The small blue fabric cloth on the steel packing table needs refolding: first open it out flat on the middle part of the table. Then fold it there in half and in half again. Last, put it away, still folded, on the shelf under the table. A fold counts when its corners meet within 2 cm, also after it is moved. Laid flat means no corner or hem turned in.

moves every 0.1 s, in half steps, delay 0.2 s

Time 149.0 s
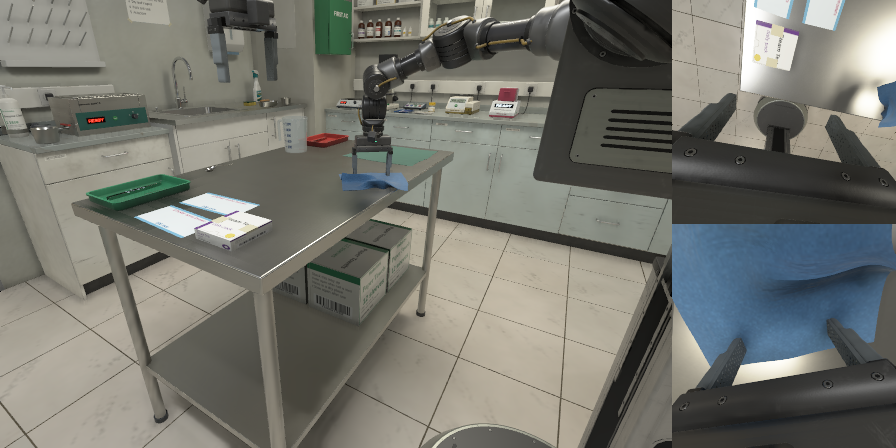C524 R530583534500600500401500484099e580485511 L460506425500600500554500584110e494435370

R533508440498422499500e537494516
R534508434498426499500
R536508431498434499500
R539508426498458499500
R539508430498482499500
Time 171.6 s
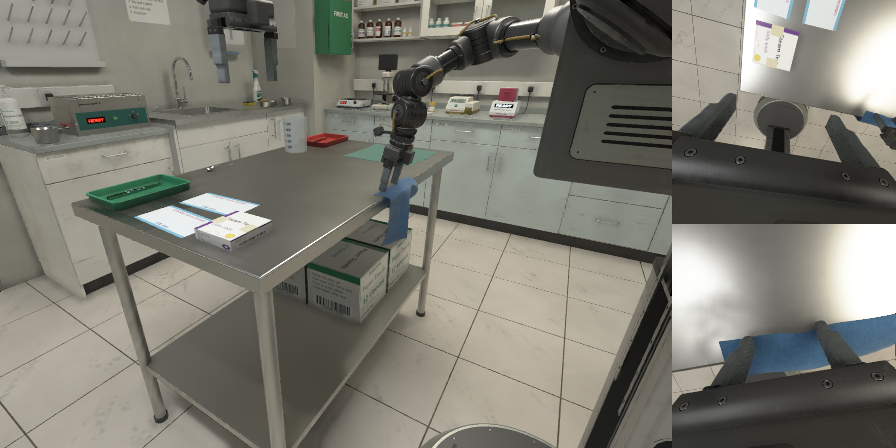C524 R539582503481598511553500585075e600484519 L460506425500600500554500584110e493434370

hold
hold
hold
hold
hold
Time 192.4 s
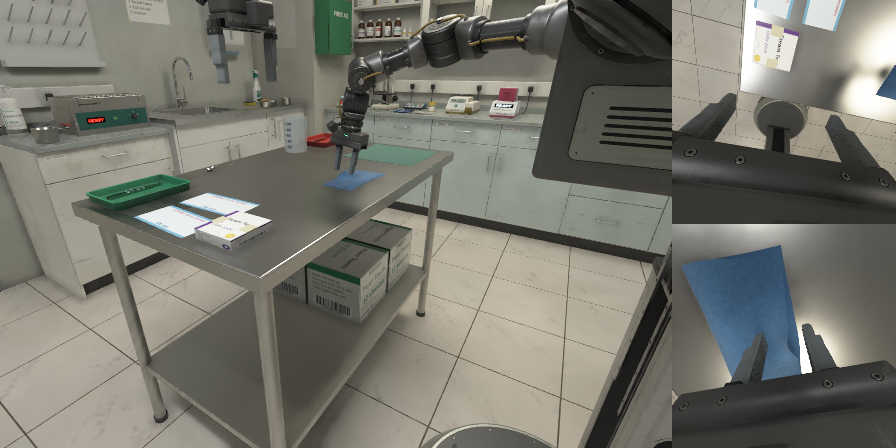C524 R506576527484599500417486554051e571485504 L460507425500600500554500584110e493434370

R520454484494556494537
R520468484492572493500
R520472484492574493500
R520472484492576493500e504482500
R521472482494576494500e503476499
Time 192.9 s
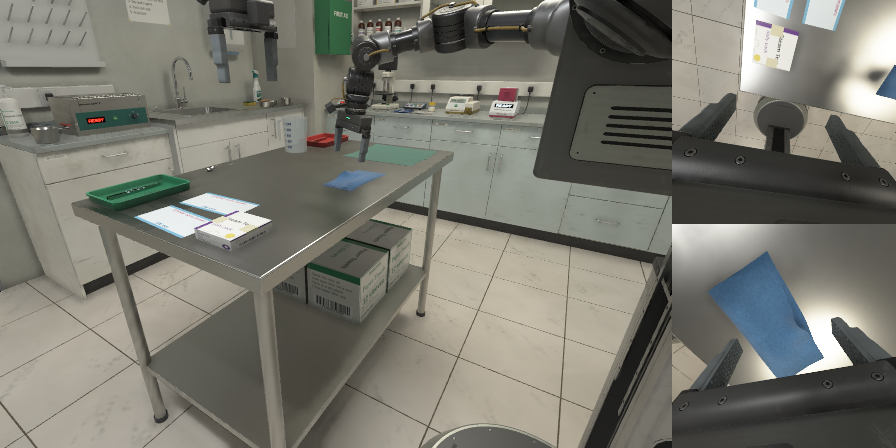C524 R510563524488599504444490582110e576477508 L460507425500600500554500584110e493434370

R521472482494574494500e502468496
R520472481491574495500e504468497
R520474484491576495500e500468496
R519472483492576493500e500470496
R521474482492574493500e502472496
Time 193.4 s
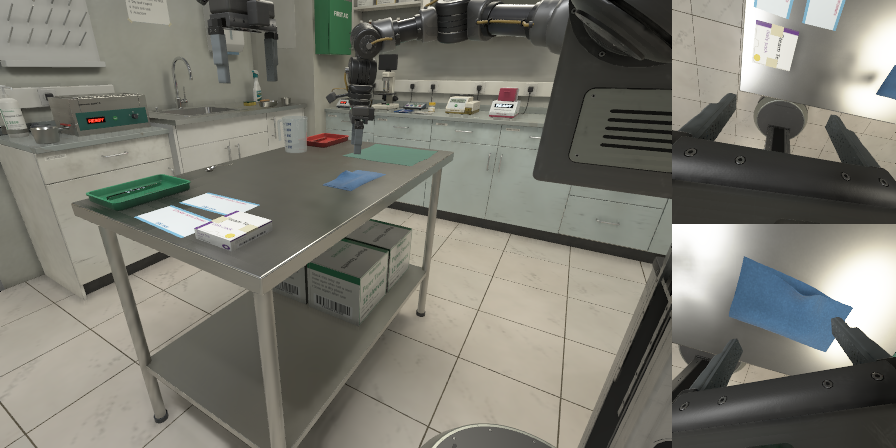C524 R516556520495600503504497600110e577471508 L460507425500600500554500584110e493435370

R519474483494570494500e505470496
R513484489496546495500e505476496
R506492494498520499500e501490498
hold
R500500500500500500500
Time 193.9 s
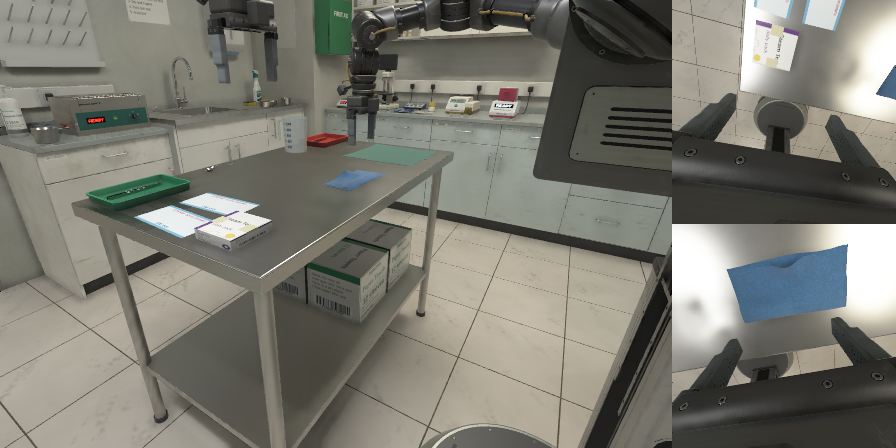C524 R520551517500600500554500584110e578464507 L460506425500600500554500584110e493435370

hold
R493524505500500500460
R483566518500502500500
R477598526500504500500
R475608529500506500500
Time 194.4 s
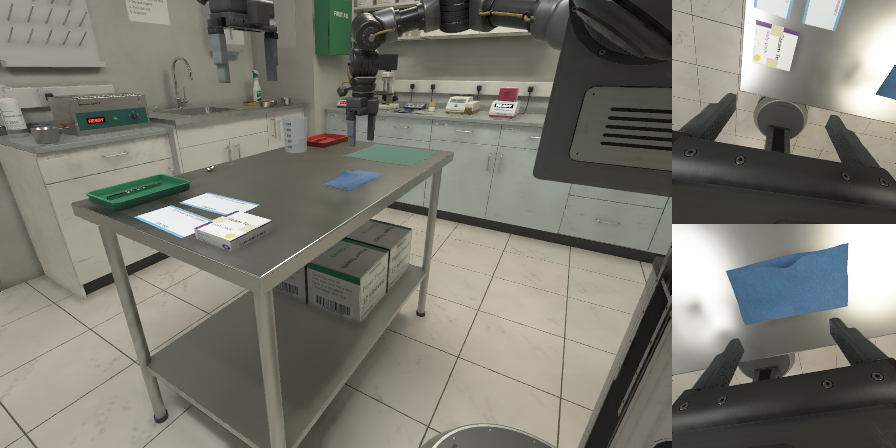C524 R519554517500600500554500584098e577465507 L460506425500600500554500584110e493435370

R480596523
R489578512
R497562505
R500556500
R503542499502484501500e495518497
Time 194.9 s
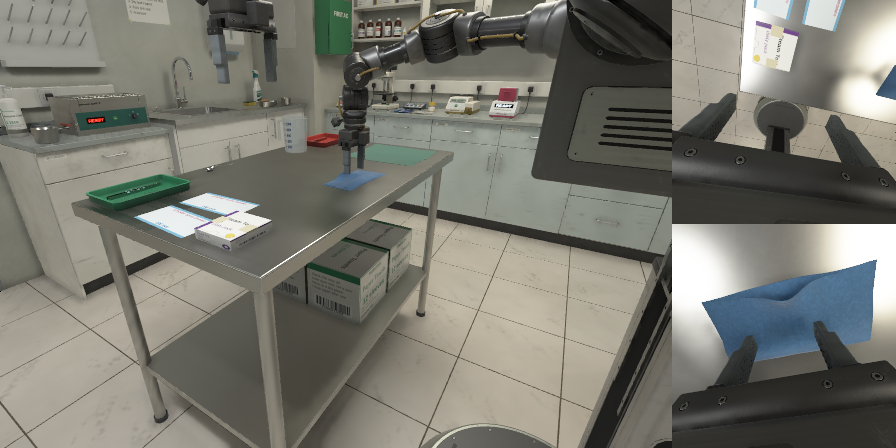C524 R514576523500600499557500582070e568482503 L460507425500600500554500584110e493435370

R507524499500456500500e502504501
R514506499500432500500e512492511
R521508495500422500500e520496518
R525508496500420500500e525494521
R528508495498420499500e524492518
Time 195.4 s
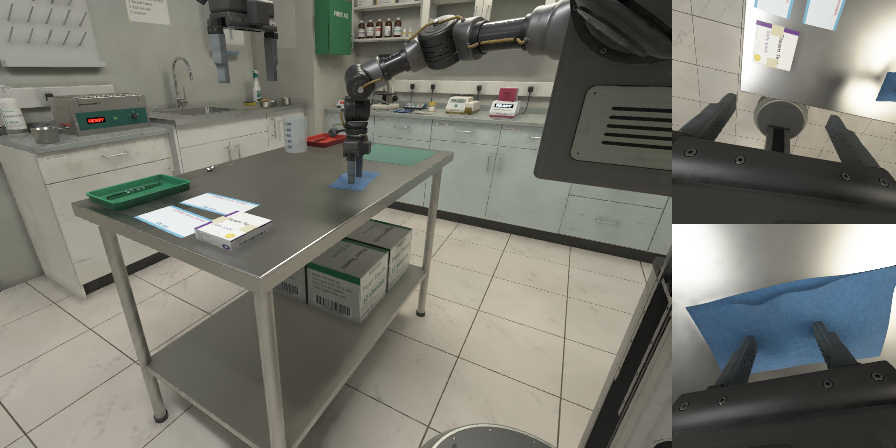C524 R516583522500600500529500596070e568486502 L460506425500600500554500584110e493435370

R530506496499420497500e524498518
R533506493501418498500 Le503498499
R536506493500418500500e534498521
R538508494500420500500e532494520 Le496494498
R538508494500420500500e535496519
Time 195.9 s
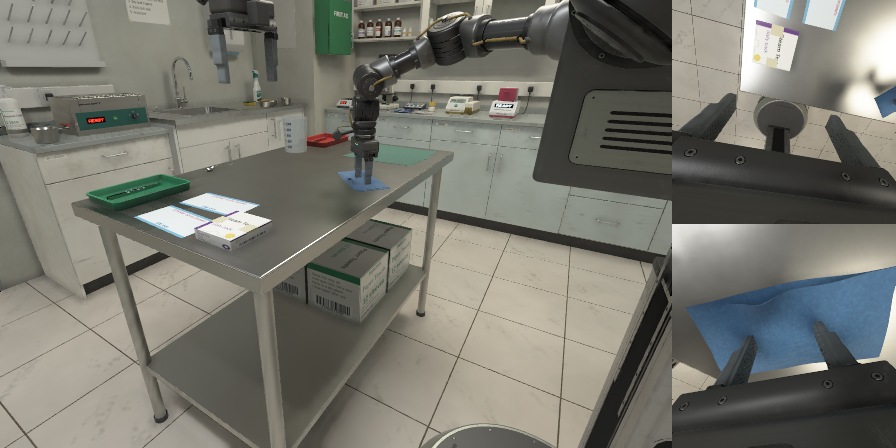C524 R522583521500600500463500593070e574484507 L460506425500600500554500584110e494435370

R541506493501418498500e536498522
R542506494501434498500e537496520
R542506494501462498500
R538506494500484500500
R526506494
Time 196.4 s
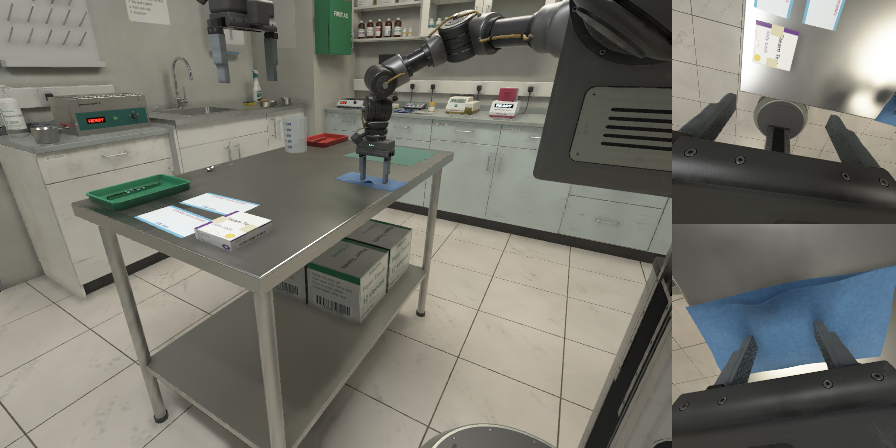C524 R531583519500600500416500555070e583482512 L460506425500600500554500584110e493434370

R514488496
R505456498
R508438493508500511500
R518440480523502533500e602480534
R529452468534502553500
